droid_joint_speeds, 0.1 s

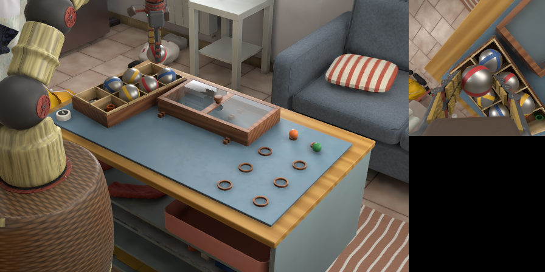R joints -16 48 17 53 5 55 57, 807 251 153, 10 10 -99, -68 -72 -15, 69. Torso joints 291. Base. Camera -671 -1022 1045, 68 49 -54, 58 -81 0

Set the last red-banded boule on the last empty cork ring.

[-0.15, 0.26, -0.04, -0.21, -0.07, -0.12, 0.62, 0.55, 0.000, 0.000, 0.000, 0.00]
